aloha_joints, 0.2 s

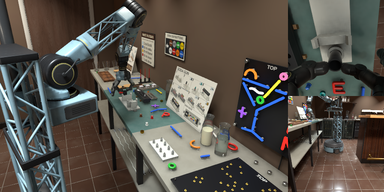R joints -1 60 44 97 -60 44 -76, 679 368 973, 8 4 -100, -87 49 -5, 23, tips 0 -26 158, 30 95 176, 0 20 160, -30 94 176. Torso joints 681. Base. Camera -242 -886 1554, 62 69 -37, 74 -67 0
[-0.010, 1.045, 0.767, 1.697, -1.048, 0.761, -1.331, 0.15, 0.000, -0.026, 0.158, 0.030, 0.095, 0.176, 0.000, 0.020, 0.160, -0.030, 0.094, 0.176, 0.681, 0.000, 0.000, 0.000]

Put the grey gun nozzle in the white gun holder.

[-0.010, 1.046, 0.766, 1.700, -1.049, 0.758, -1.329, 0.05, 0.000, -0.022, 0.156, 0.030, 0.095, 0.176, 0.000, 0.015, 0.158, -0.030, 0.095, 0.176, 0.681, 0.000, 0.000, 0.000]
